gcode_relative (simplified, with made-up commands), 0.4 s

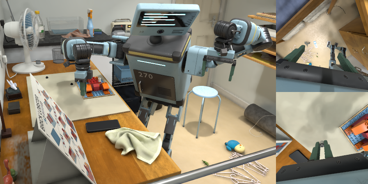R 545 -202 92, 1 0 -100, -94 -34 0, 14. L 333 384 227, 0 0 -100, 0 -100 0, 110. Base. Camera 1498 500 645, -83 -36 -42, -41 91 5

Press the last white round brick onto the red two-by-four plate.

T1 G91 G1 X-80.5 Y-33.0 Z13.5 A0.2 B0.0 C-1.0 S0.4
